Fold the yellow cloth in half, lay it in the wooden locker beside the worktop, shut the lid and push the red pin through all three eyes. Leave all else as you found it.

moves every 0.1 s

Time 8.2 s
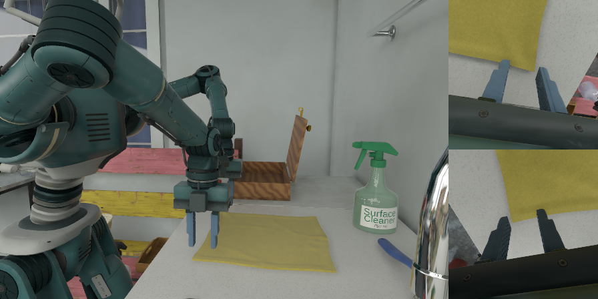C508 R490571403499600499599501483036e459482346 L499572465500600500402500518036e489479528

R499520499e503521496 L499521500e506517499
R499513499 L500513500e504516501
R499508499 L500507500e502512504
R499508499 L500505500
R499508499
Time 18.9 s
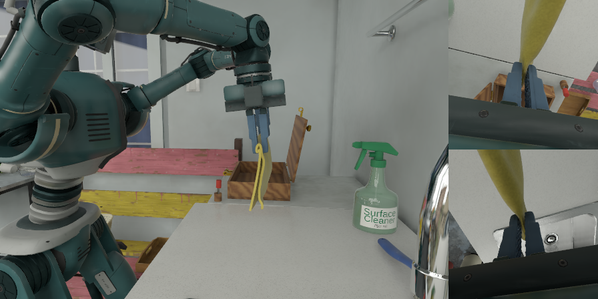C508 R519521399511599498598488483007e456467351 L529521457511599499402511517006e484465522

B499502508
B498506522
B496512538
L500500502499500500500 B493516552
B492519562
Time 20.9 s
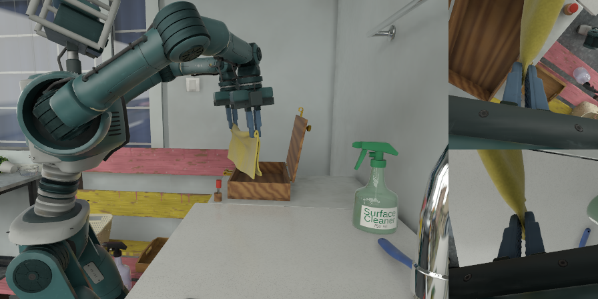C508 R523521465511599503597488521007e482467396 L510521522511599502403511479006e444465566

hold
hold
hold
hold
hold
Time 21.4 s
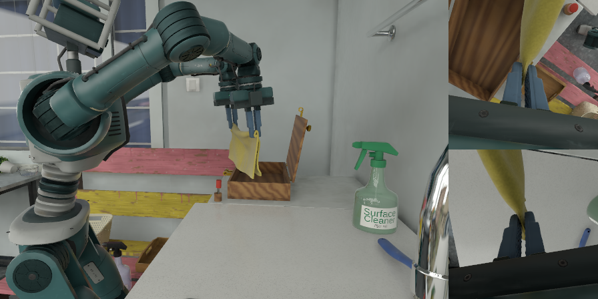C508 R523521465511599503597488521007e482467396 L510521522511599502403512479006e443465566

hold
hold
hold
hold
hold
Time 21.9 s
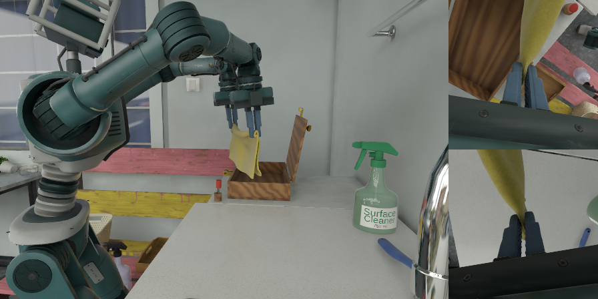C508 R523521465511599503597488521007e482467396 L510521522511599502403511479006e443465566

hold
hold
hold
R502500506500501498500 L504500506500501498500
R505501513500503496500 L510501513500503496500
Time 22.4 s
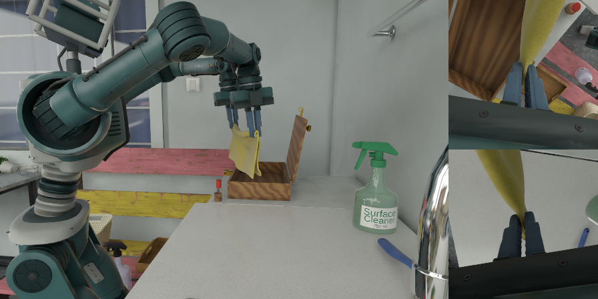C508 R523521466512599503597487521007e483466397 L511521523512599502403513480006e443465567

R509502524500505493500 L520502525500505493500
R512503534500507489500 L528503535500507489500
R515503543500509486500 L536503545500509486500
R517503548500510484500 L538503549500510485500
R518503549501510484500 L540502550500511484500
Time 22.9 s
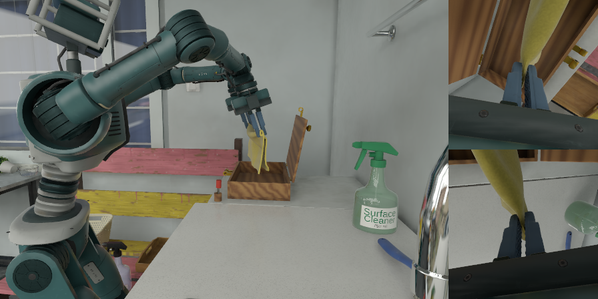C508 R531523488535594499594465505007e484465416 L528523546535594498406535495006e440472575

R518503547501510484500 L540503548501511484500
R518504545500510484500 L539504546501510484500e499518510
R519507542500509484500e490509554 L539506542500509484500
R522515533500507483500 L538514534500508484500
R524522521500505484500 L536523522500506485500
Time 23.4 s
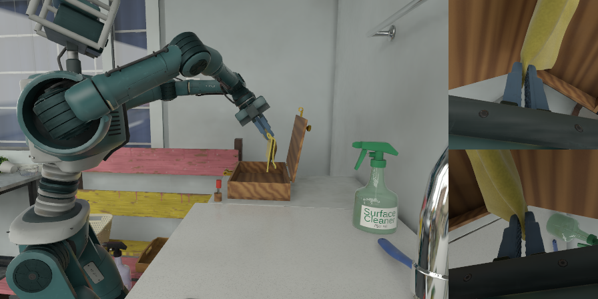C508 R540527508557582492581442492007e480469444 L547527567557582492419558509006e441484580

R523531509500503487500e505528518 L530531509499503487500
R520536501500501490500e511532506 L522535500499501489500
R508537499e511528500 L509535498
R495533500500500499500e506518500 L496533499500500499500
R481529502500500503500e503511500 L482529502500500503500
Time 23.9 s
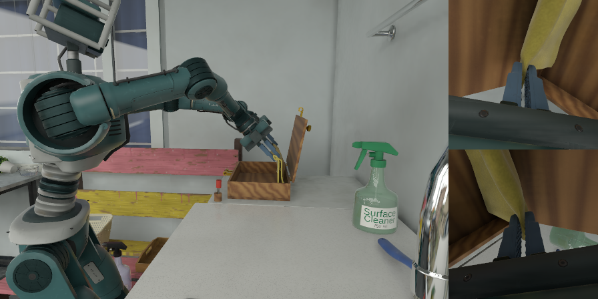C508 R545547510567574489573432490007e484483448 L554547569567574490427568511006e444496581

R472527504501500507500 L473527504501500507500
R470527504502500511500 L469527505502500511500
R470529504502500514500 L470529504502500515500
R473530503502501516500 L473530503502500517500
R475532503503500518500 L476532504503500518500
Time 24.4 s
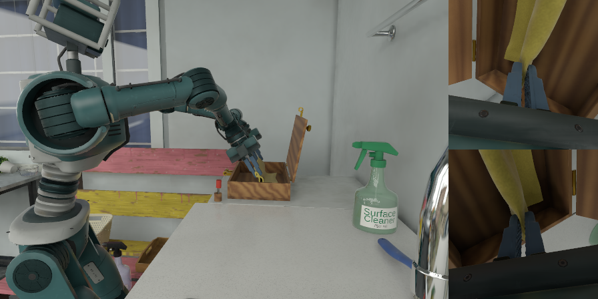C508 R530562512548588492587452487007e486489448 L539562572547588493413548513006e439497585

R480530502503500517500 L480530503503500517500
R485526502502500514500 L485525501502500514500
R490518502501500510500 L490518501501500510500
R494511501501500506500 L494511501501500506500
R497505500501500503500 L497504501501500503500
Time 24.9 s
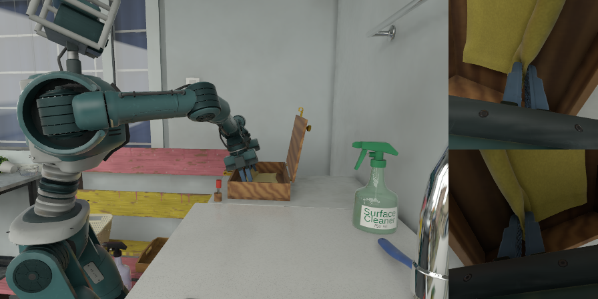C508 R524573513530595495594470486007e487498447 L532573573529595495406530514006e444500581

hold
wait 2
R499500500 L500500500
R498500501500501501529 L498500500500500500530
R497499501 L496499501
R495496502 L495497501
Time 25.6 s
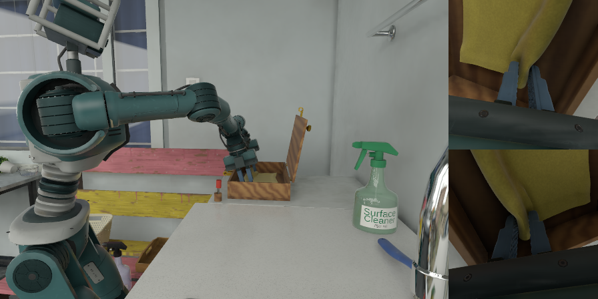C508 R523573514528596495595471485016e487498447 L532573573529596496405529514014e443500582

R495486502 L495487501
R496476501 L496476500
R497465496500498500500 L499465495500500499500
R496460488499495501540 L502458487499500498532e495477500
R494460475498490503540 L506455475499500495500
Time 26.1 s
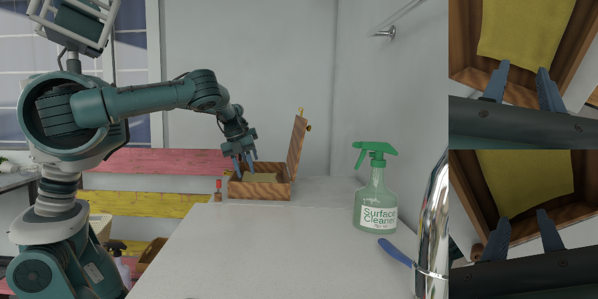C508 R521560513528596496595471488036e488489443 L530561571530595495406531514036e440492584

R491463462498484504540 L509457462499500493500
R488468450498479505533 L513460449499500490500
R486473442497476506500 L515463441499500488500
R485475438496474506500e496484433 L516465438498500488500
R485476439496475506500 L515466440498500488500
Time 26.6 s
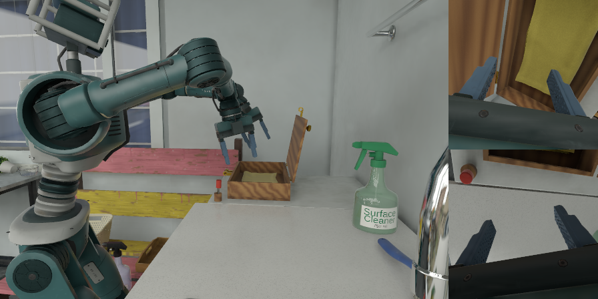C508 R514541485521598501594479528080e489477411 L537537543548588493413548513068e443482578

R485475438496475507500 L515464439498501487500e512479476
R485476438496475507500 L516464440498500487500e513479472
R485476439497476506500 L517467443498500488500e514483469
R485477441497478505500 L518470448498500490500e514487468
R487478445497483504500 L521475460499500492500
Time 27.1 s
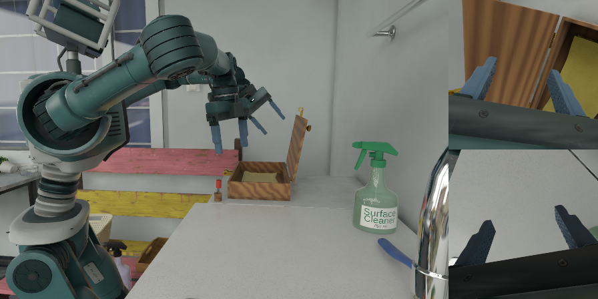C508 R506527452511599503573490567080e479476378 L546518511566575490426566511068e450472562

R488479448497489503500 L526481471499500494500
R490483456498494502500 L527489483
R492487465499498502500 L525494492
R495491476 L518497497
R497494485 L511499499
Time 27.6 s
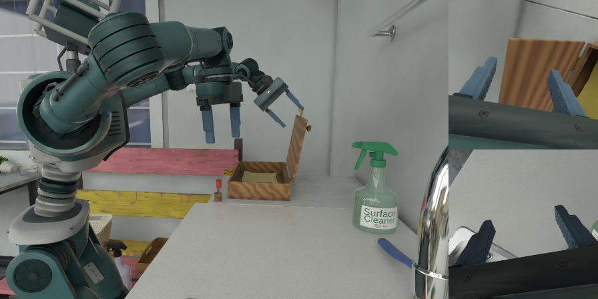C508 R501519431508600502565493575080e468480362 L559512502569571489429570511068e458474548

R498497493 L505499500
hold
hold
hold
L504504499
L508508499
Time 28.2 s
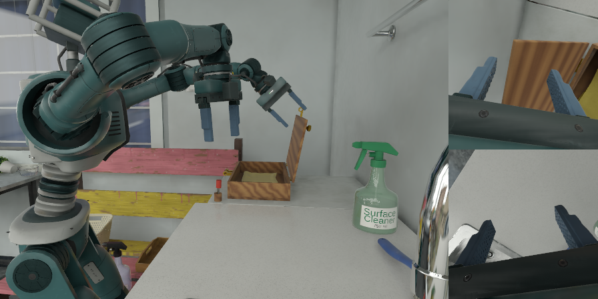C508 R500518428508600501566494575080e467480361 L561512502570571489430570511068e458476547

L513514498
L514518498500501499500
L505519499
L493516502
L477509505
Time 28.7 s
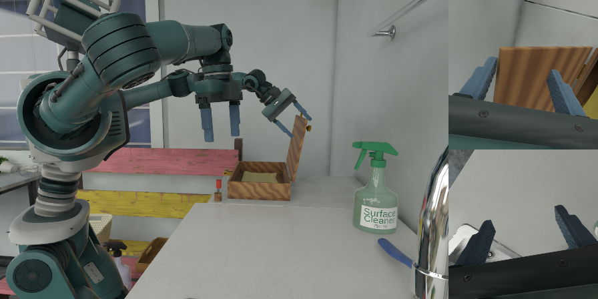C508 R501518428508600501566494575080e467480361 L564521501570570489431571511069e461480546

L464504507500499501483
L456501508501499502500
L455499508501500504500e478479527
L456501507501500506500
L458506507501500506500
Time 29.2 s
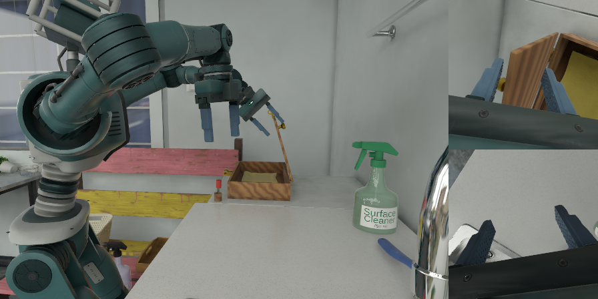C508 R501518428508600501566494575080e467481361 L542521505567573490428568512052e450470561

L460519507501500505500
L463530507501500504500
L466536506500500503500
L469540505500500503500
L473543504500500503500e499510509
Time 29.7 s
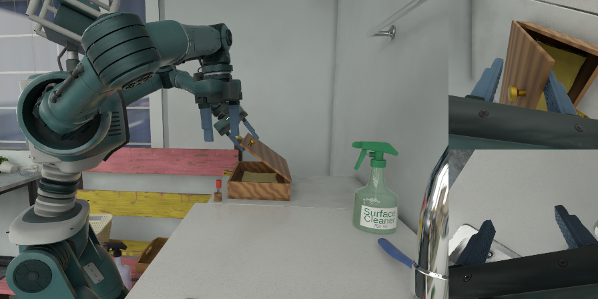C508 R500518429508600501566494575080e467481361 L522537508562578490423563512052e444472571

L478542504501500503500
L483539503
L487532502500500502500
L490525502500500503500
L492519502501500503500
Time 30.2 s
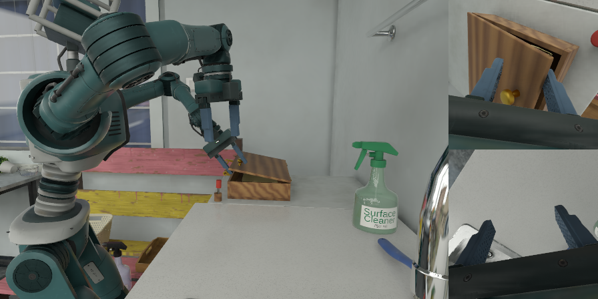C508 R501518429508600501566494575080e467480361 L513556510559580490421559513052e446480573

L492512501
L491505501500500501500
L488497502500500502500
L485488502500499503488e492487502
L484480501499497504500
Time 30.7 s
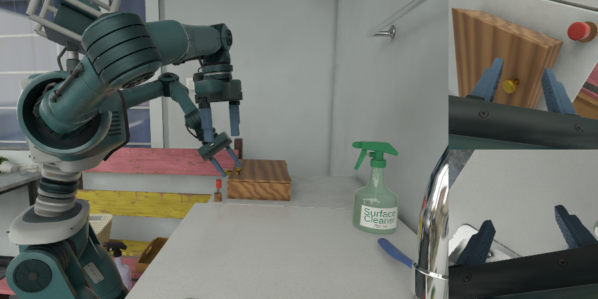C508 R501518429508600501566494575080e467480361 L507557511556583491418556512050e444479575

L485477499496493504500
L488483495490486501500
L491493492485479497500
L493499490482475493500
L493501490480473492500
